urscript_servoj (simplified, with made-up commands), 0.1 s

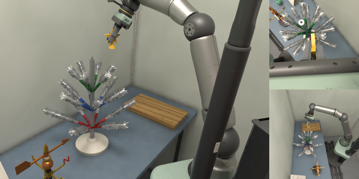R joints -16 23 0 62 28 86 -74, 556 263 517, 0 49 -87, 100 2 1, 8. Torso joints 547. Base. Camera -441 520 787, 83 -33 -45, -33 -94 8
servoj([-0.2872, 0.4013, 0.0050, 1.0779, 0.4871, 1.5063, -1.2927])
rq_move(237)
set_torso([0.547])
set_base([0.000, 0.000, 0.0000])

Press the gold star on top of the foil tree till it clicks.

servoj([-0.3732, 0.4113, 0.0001, 1.0083, 0.4806, 1.5188, -1.1758])
rq_move(254)
